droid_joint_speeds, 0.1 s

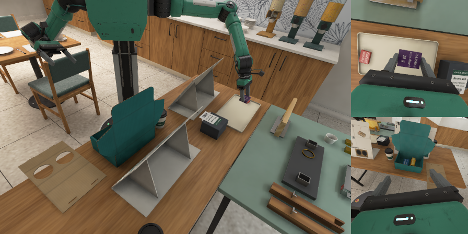R joints -20 40 20 143 -101 63 -43, 406 -247 1111, 56 69 -46, 83 -50 26, 110. L joints 83 90 -113 88 -107 45 50, 459 731 929, 26 23 -94, 66 -75 0, 61. Torso joints 762. Base. Camera 1345 119 1529, -76 17 -63, 15 99 8

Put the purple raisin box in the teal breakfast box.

[0.00, 0.00, 0.00, 0.00, 0.00, 0.00, 0.00, 0.00, 0.08, -0.13, 0.27, 0.48, -0.29, 0.54, 0.57, 0.49, 0.000, 0.000, 0.000, 0.00]
